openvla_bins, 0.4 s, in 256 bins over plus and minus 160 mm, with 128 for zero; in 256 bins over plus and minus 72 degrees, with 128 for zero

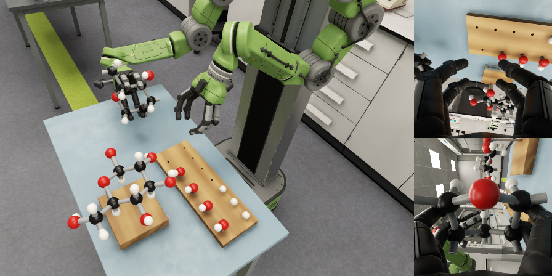R -208 -106 851, 45 65 -61, -10 72 69, 93, tips 17 -55 146, 18 53 145, -18 54 145, -18 -48 146. L -45 -42 802, -47 75 47, 63 66 -42, 46, tips 19 31 147, 18 -31 146, -18 -30 146, -18 31 146. Base. Camera 716, 8 -68 -73

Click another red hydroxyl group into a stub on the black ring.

128 128 128 128 128 128 156 128 128 128 128 128 128 128 128 128 128 128 128 106 197 120 125 134 125 93 128 128 128 128 128 128 128 128 128 128 128 128 128 128 128
